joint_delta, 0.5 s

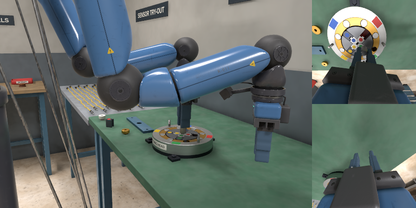R joints 27 4 105 0 -109 24, 413 -389 947, 0 0 -100, -78 -63 0, 31. L joints -45 18 86 0 -104 27, 408 -114 948, 0 1 -100, -32 -95 -1, 19. Torso joints 799. Base. Camera -86 -719 1188, 53 82 -23, 84 -54 0

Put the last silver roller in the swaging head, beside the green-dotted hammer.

R500500500501500500500 L457523457503524533481 B500500500
